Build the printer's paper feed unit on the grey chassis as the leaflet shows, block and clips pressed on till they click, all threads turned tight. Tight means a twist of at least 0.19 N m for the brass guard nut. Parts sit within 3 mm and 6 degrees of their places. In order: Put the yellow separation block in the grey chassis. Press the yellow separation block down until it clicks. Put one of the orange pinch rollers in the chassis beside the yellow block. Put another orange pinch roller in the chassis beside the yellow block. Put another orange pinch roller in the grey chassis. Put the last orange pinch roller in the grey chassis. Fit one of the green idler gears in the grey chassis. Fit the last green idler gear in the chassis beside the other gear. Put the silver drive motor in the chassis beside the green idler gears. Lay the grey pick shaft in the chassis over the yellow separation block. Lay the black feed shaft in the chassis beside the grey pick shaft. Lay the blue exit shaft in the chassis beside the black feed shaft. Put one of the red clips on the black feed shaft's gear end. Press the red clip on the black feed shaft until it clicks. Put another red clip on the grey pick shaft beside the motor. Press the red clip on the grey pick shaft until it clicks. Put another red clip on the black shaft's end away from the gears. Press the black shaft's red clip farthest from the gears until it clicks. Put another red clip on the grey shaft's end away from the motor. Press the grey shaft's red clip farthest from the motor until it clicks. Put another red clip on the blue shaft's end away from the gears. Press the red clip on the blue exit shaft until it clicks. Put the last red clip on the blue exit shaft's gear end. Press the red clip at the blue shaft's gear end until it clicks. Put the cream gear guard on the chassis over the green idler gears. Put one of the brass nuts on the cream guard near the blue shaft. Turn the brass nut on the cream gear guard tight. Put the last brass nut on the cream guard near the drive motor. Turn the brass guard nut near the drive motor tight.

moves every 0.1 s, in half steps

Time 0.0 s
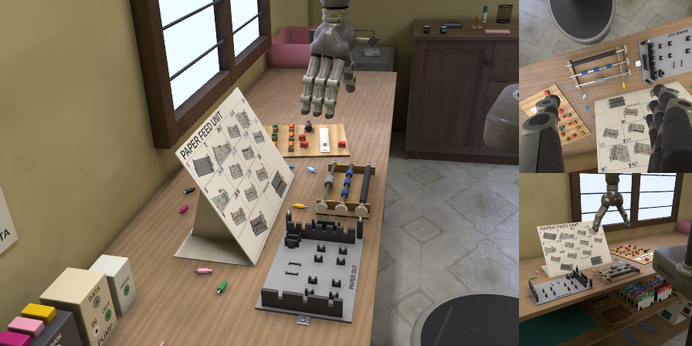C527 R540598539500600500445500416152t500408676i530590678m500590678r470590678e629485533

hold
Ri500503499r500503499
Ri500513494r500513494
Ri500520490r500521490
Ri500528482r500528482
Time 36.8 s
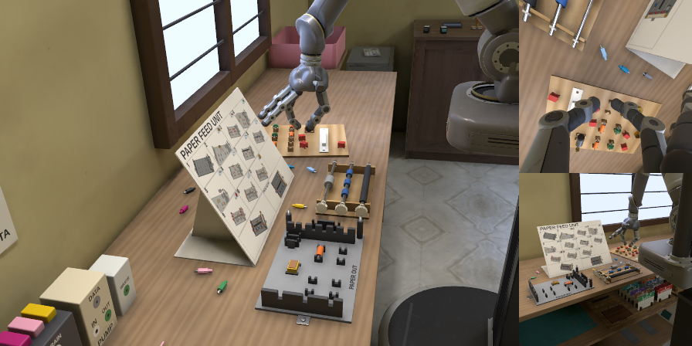C527 R524639600489599498402488486018t500478676i530625657m500520678r470624657e585498559

R421528557502524500500
R421530557502522500500
R424530551502520502500
R446530539502516502500
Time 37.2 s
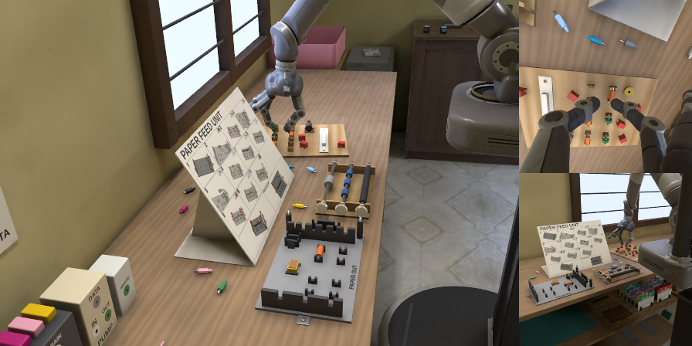C527 R507646613489599500401489504018t500478676i530625657m500520678r470624657e571512564

R470530521502508502500
R487518506
hold
hold
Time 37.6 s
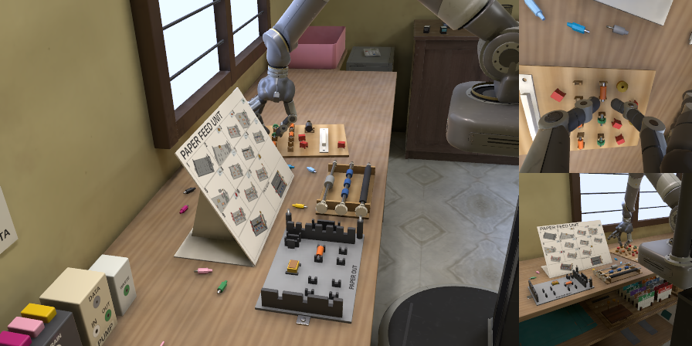C527 R503650616488599501401488508018t500478676i530625657m500520678r470624657e567516566

hold
R500512500t500497500m500502500
R500524500
R500534502m500502500
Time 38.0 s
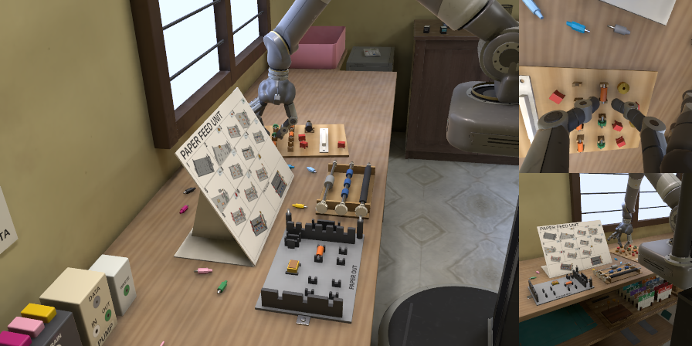C527 R503653616488599501401488507021t500477676i530625657m500521678r470624657e566518567

R500538502
R500532500
R500520498500502502500
R500510498
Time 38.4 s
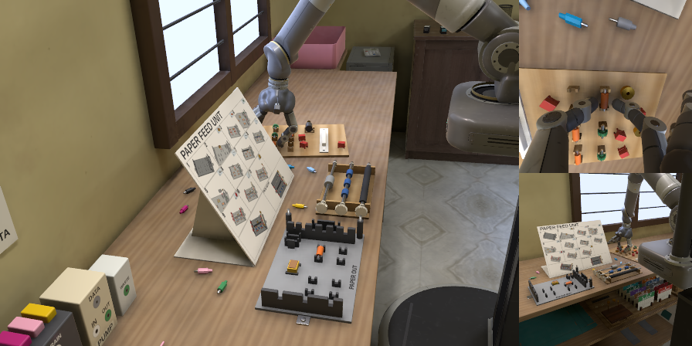C527 R503659616488599501401488508023t500476676i530625657m500522678r470624657e564521569

R500504500500500500500
hold
hold
Rt500505500m500496500
Rm500495500
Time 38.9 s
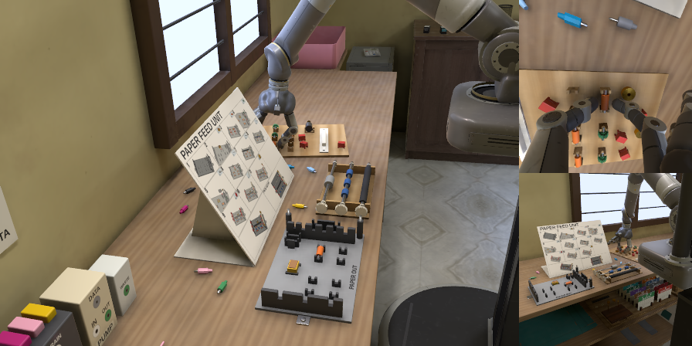C527 R503660616488599501401488508022t500476676i530625657m500521678r470624657e564522569

Rt500505500
Rt500505500m500495500
Rt500505500m500495500
Rt500505500m500495500
